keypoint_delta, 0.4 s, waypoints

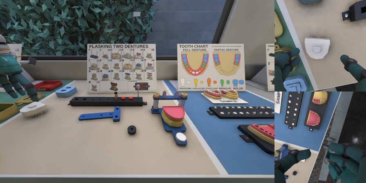R 360 29 134, 0 100 0, 36 0 -93, 34, tips 0 -27 130, 12 25 130, -12 25 131. L -432 179 306, 0 100 0, 95 0 -31, 87, tips 0 53 145, 12 -52 147, -12 -52 147. Base. Head 0 28. Camera 1070, 0 47 88, 100 0 0

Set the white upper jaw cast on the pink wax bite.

R500500500498500504502500496t500500500i500500500m500500500 L493559505505500499497501503t500500500i500500500m500500500
